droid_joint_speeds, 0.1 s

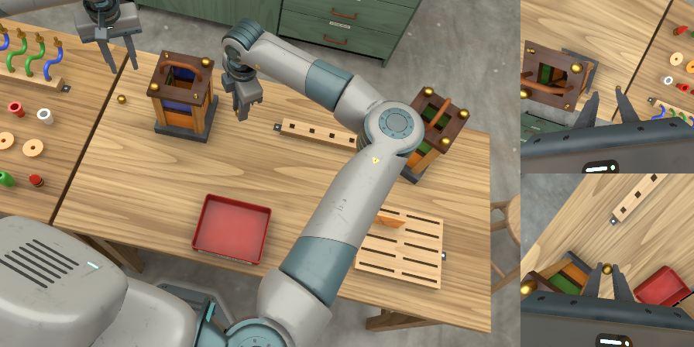R joints 97 25 -96 94 -84 86 -58, 629 -88 158, 0 0 -100, -80 -60 0, 24. L joints 104 37 -99 93 101 -89 -94, 645 214 218, 0 -1 -100, -51 86 0, 40. Torso joints 699. Base. Camera 74 -196 1053, 41 2 -91, 22 -97 8

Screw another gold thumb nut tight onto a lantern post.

[0.19, -0.19, 0.25, -0.14, 0.16, 0.29, -1.76, 1.00, -0.16, 0.08, -0.20, -0.07, -0.14, 0.27, 1.81, 0.69, -0.002, 0.000, 0.000, 0.00]
